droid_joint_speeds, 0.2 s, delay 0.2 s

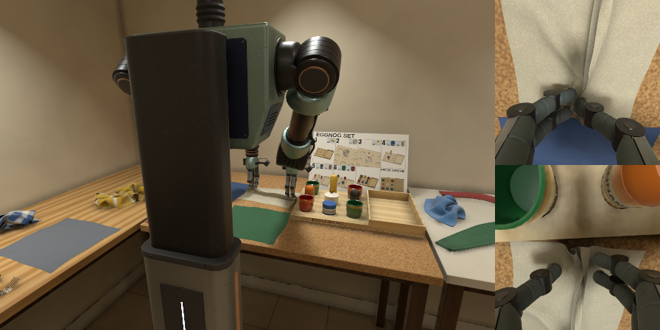R joints 33 -15 58 -11 -91 -171, 581 -100 39, 1 3 -100, -100 3 0, 35, tips 0 -27 146, 12 25 146, -12 25 147. L joints 43 -15 41 -11 -85 10, 611 91 38, 0 0 -100, -100 2 0, 0, tips 0 5 146, 12 -9 147, -12 -13 147. Torso joints 789. Base. Camera -604 -308 510, 91 32 -28, 32 -95 -2

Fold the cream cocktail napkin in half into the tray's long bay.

[0.04, 0.03, -0.12, 0.07, 0.06, 0.01, 0.72, 0.000, 0.000, 0.000, 0.000, 0.000, 0.000, 0.000, 0.000, 0.000, 0.05, 0.01, -0.17, 0.02, 0.12, 0.02, 1.00, 0.000, 0.000, 0.000, 0.000, 0.000, 0.000, 0.000, 0.000, 0.000, 0.000, 0.000, 0.000, 0.00]
